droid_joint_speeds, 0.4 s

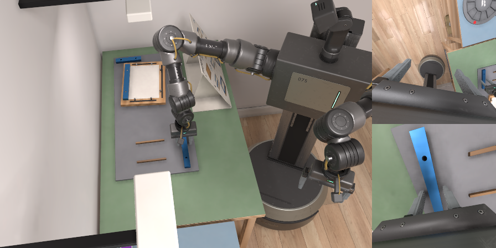R joints -43 124 9 125 -45 0 111, 365 -465 811, 0 0 -100, 51 -86 0, 44. L joints 138 -9 -139 56 -77 69 141, 581 88 1161, 0 0 -100, 0 -100 0, 110. Torso joints 642. Base. Camera 1184 -72 2166, -54 -25 -80, -39 92 -2

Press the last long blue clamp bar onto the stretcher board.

[-0.05, 0.00, 0.01, -0.01, 0.02, -0.02, 0.00, 0.60, 0.00, 0.00, 0.00, 0.00, 0.00, 0.00, 0.00, 0.00, 0.000, 0.000, 0.000, 0.000]
